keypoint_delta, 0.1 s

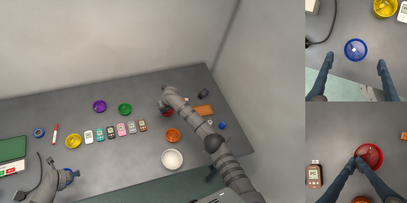R 112 1176 737, -8 97 24, 92 -2 40, 0. L -397 1131 293, -20 94 28, 91 7 40, 124. Camera 1227, 3 83 56, 100 -4 0

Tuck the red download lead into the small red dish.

R528505525497500498505500502
